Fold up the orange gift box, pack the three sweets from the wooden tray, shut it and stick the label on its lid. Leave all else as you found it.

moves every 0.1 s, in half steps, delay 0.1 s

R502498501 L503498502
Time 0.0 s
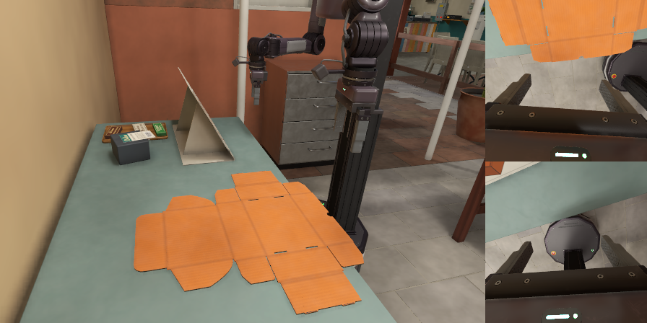C527 R518596584500600500495500600110e585542645 L563570419500600500495500600110e595446466

B500501500
L502498504 B500505501
B500509502
R503500500 B501514503
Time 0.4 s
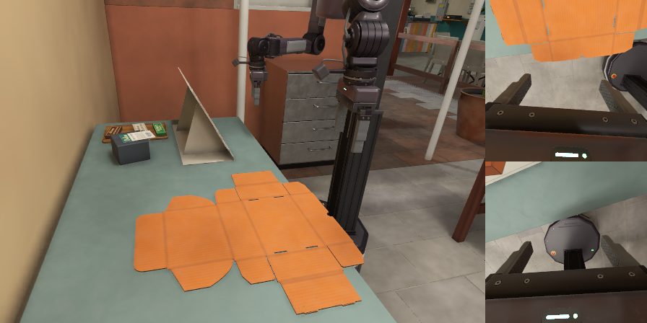C527 R518595583500600500495500600110e585542644 L564570418500600500495500600110e595446465

B501518504
B501523504
R502498501 B500527505
B501530506
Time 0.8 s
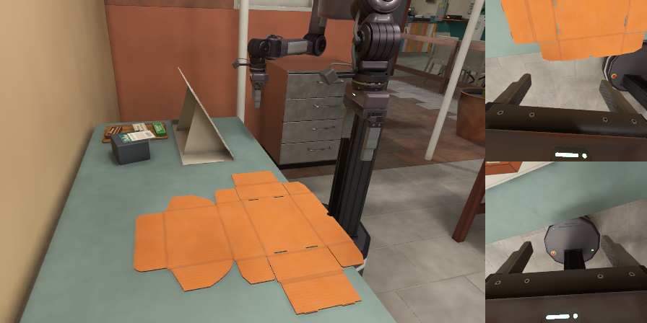C527 R518596572500600500494500600110e584542636 L566570408500600500494500600110e596447457

B501534507
B501537508
B501540508
B501543509
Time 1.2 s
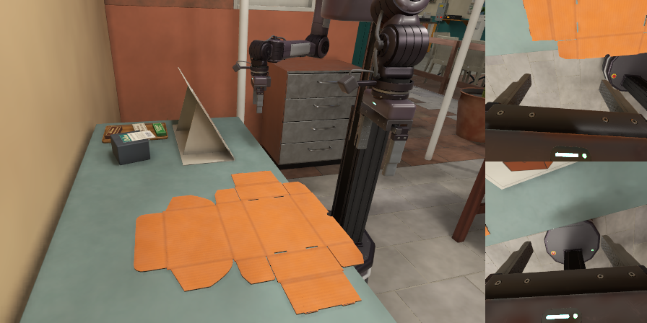C527 R519595555500600500491500600110e584542620 L571570391500600500491500600110e600447442

B501546509
B501549510
B501551510
B501552510
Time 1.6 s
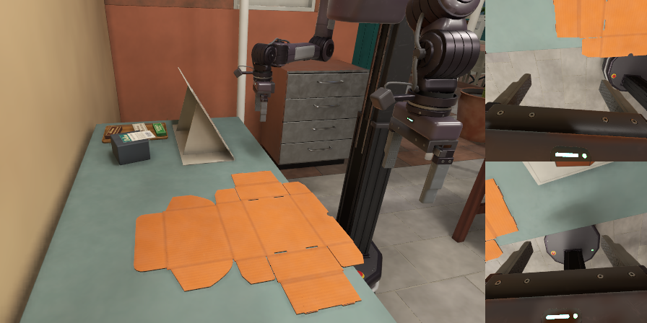C527 R521595531500600500488500599110e584542599 L577570369500600500488500599110e605447421

B501552510
B502553511
B502554511
B501554511
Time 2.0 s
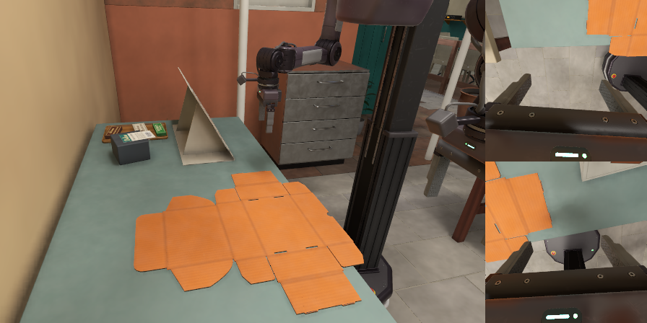C527 R524595504500600500485500599110e585542575 L586570344500600500485500599110e612446397

B501554511
B501553511
B501552511
B501550510
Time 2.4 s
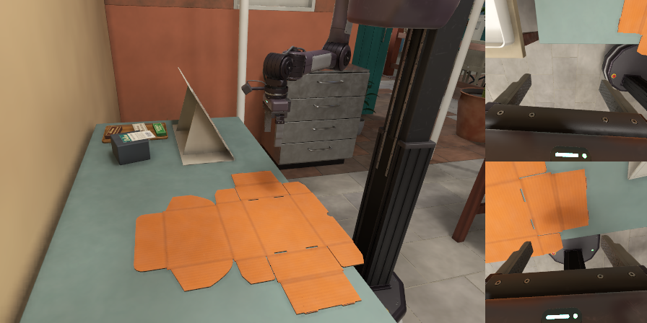C527 R528595477500600500482500598110e586542550 L595570319500600500482500598110e619446373

B502548509
B501546509
B501544509
B501541509
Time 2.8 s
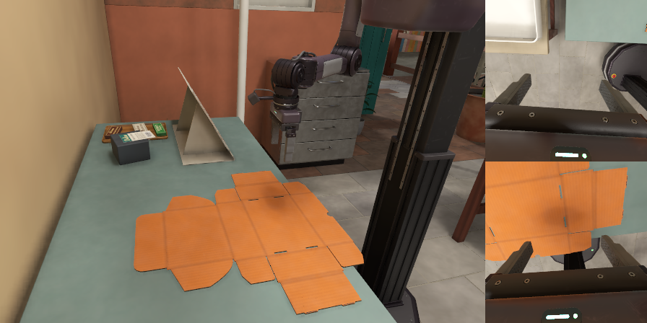C527 R532596453500600500479500598110e588542527 L604570298500600500479500598110e627446352

B501538508
B501534507
B501530506
B501527505
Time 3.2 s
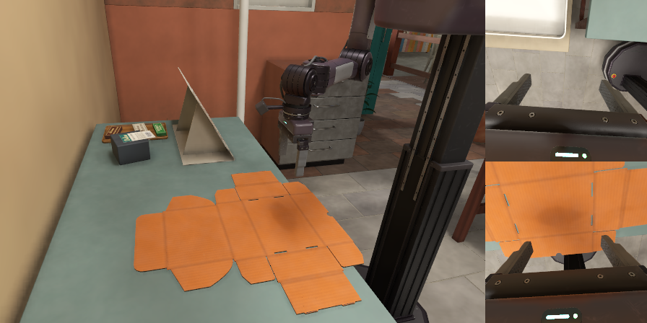C527 R536595434500600500476500597110e590542509 L612570281500600501476499597110e633446335

B501523504
B500518504
B500514503
B500510502
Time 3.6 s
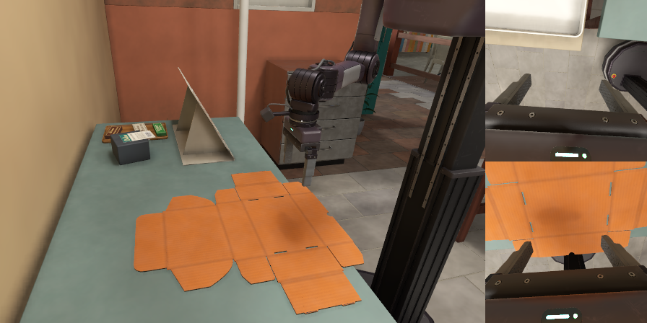C527 R538596424500600500475500597110e592542499 L616570271500600501475500597110e637446325

B500506501
hold
hold
hold
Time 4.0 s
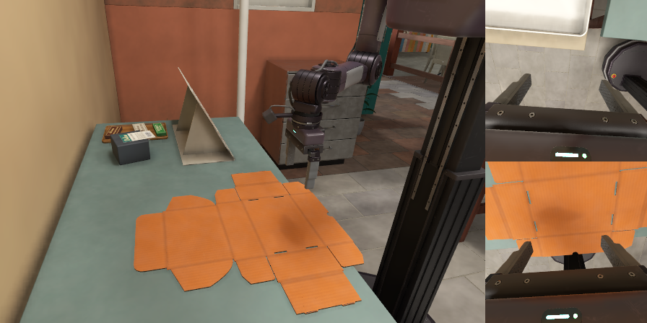C527 R539596422500600500475500597110e593542496 L617570269500600500475500597110e638446322

hold
hold
hold
R496502502499496502500
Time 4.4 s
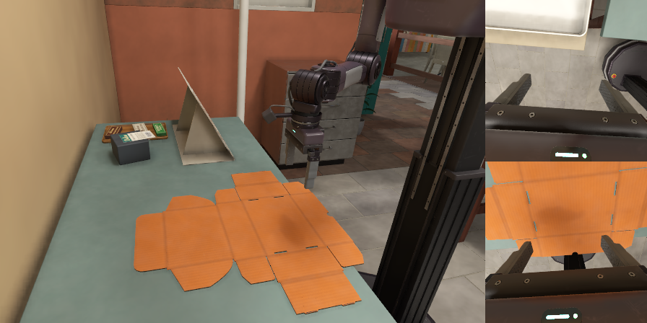C527 R539596422500600500475500597110e592542496 L617570270500600500475500597110e638446322

R484508501501484506500
R470516501500470510500
R454524499501454513500
R441530500503438517500
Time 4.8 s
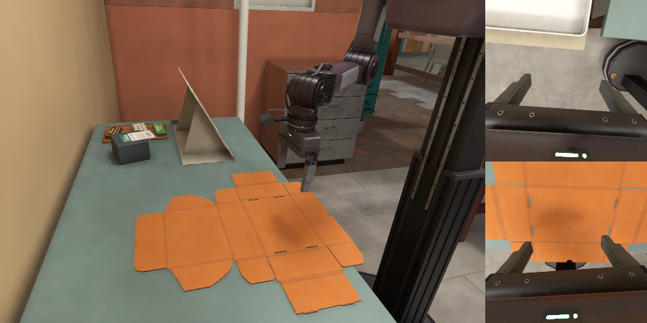C527 R534598422495600500459498591110e590542496 L617570270500600500475500597110e638446322

R438534500503428517500e441490507
R439536506503420512500e435486508
R442536513503416507500e434482507
R449534523503416502500e435480508
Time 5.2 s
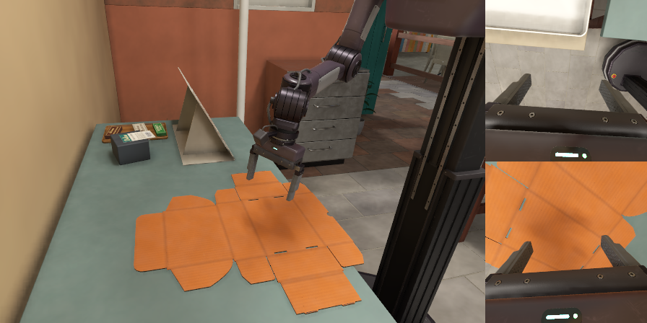C527 R520607422485599497416489553110e578540498 L617570269500600500475500597110e638446322

R461530531502422497500e438478507
R473524537503430492500e444476507
R480514542503440490500e450476504
R488508541501452488500e459478503
